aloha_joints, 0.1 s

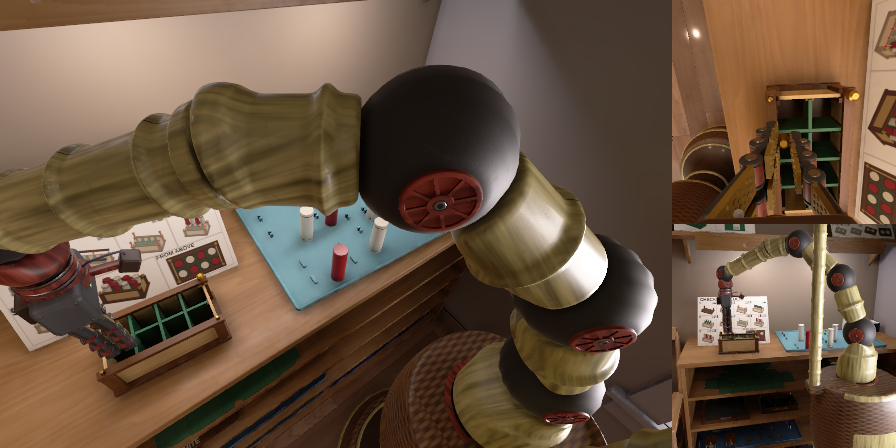R joints -56 23 20 70 -1 66 -37, 407 556 936, 1 -1 -100, 100 6 1, 12. Torso joints 70. Base. Camera 58 383 1458, 58 -38 -72, -49 -87 7
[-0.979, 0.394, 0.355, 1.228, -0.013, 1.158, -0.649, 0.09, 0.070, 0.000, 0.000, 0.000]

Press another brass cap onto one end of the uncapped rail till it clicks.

[-1.021, 0.457, 0.338, 1.166, -0.006, 1.167, -0.612, 0.00, 0.070, 0.000, 0.000, 0.000]
